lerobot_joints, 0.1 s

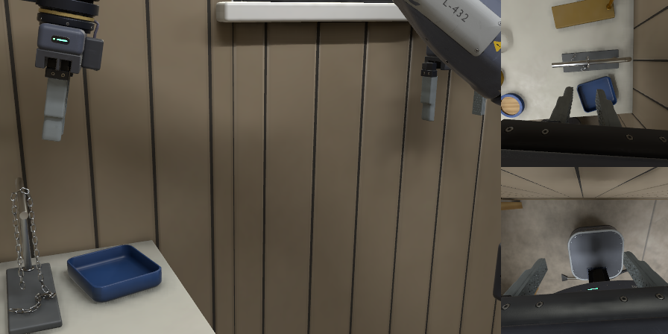R joints -50 36 -5 92 -12 66 51, 370 73 201, 0 0 -100, 0 -100 0, 110. L joints 44 37 -21 37 -2 81 17, 378 735 231, 3 19 -98, 97 -25 -2, 32. Torso joints 491. Camera -341 848 368, 85 -45 -26, -47 -88 0
{"right_j1.pos": -49.9, "right_j2.pos": 36.3, "right_j3.pos": -5.5, "right_j4.pos": 92.3, "right_j5.pos": -11.8, "right_j6.pos": 66.4, "right_j7.pos": 51.1, "right_grip.pos": 100, "left_j1.pos": 43.7, "left_j2.pos": 36.9, "left_j3.pos": -21.2, "left_j4.pos": 36.9, "left_j5.pos": -1.7, "left_j6.pos": 80.6, "left_j7.pos": 17.3, "left_grip.pos": 29, "t1.pos": 491.0}

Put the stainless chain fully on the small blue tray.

{"right_j1.pos": -49.9, "right_j2.pos": 36.3, "right_j3.pos": -5.5, "right_j4.pos": 92.3, "right_j5.pos": -11.8, "right_j6.pos": 66.4, "right_j7.pos": 51.1, "right_grip.pos": 100, "left_j1.pos": 46.6, "left_j2.pos": 42.1, "left_j3.pos": -21.3, "left_j4.pos": 31.1, "left_j5.pos": 0.0, "left_j6.pos": 80.3, "left_j7.pos": 21.2, "left_grip.pos": 29, "t1.pos": 491.0}
